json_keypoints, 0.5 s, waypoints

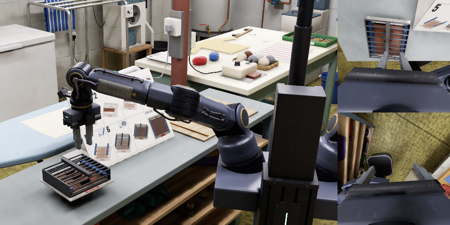R 430 -304 1115, 0 0 -100, 0 -100 0, 110. L -217 646 1032, 1 0 -100, 83 -56 1, 32. Base. Camera -1488 174 1690, 91 15 -38, 17 -99 2
{"right": {"points": [430.5, -303.7, 1235.4, 430.4, -238.9, 1115.3, 430.4, -368.9, 1115.5]}, "left": {"points": [-217.6, 645.0, 1152.4, -194.9, 630.9, 1032.5, -238.2, 660.2, 1032.3]}, "base": [0.0, 0.0, 0.000]}

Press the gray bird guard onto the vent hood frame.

{"right": {"points": [430.7, -304.6, 1235.1, 430.6, -239.6, 1115.1, 430.6, -369.6, 1115.1]}, "left": {"points": [-196.1, 610.1, 1190.7, -173.2, 595.8, 1070.9, -216.5, 625.1, 1070.5]}, "base": [0.0, 0.1, 0.000]}
